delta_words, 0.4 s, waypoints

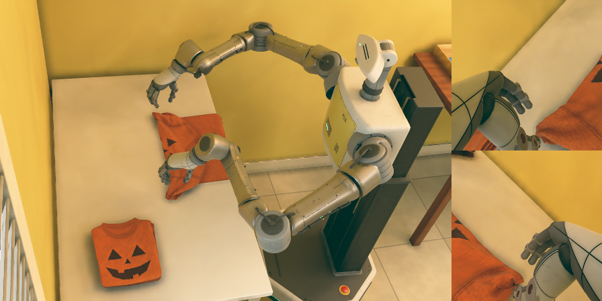R -69 1486 1639, 0 100 0, -88 0 -47, 45, tips 14 20 134, 25 81 135, 7 81 136, -11 82 131. L 8 1486 1252, 0 100 -1, 99 0 -12, 45, tips 14 -20 134, 25 -81 135, 7 -81 135, -12 -82 131. Base. Camera 2365, 9 72 68, 99 -12 0

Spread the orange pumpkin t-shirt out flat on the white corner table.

R right 76 up 4 near 38 cw 1 open 1t500500500i499500500m500501500r500500500 L right 58 up 4 away 86 cw 1 close 1t500500500i500500500m500499500r500500500 B500500500
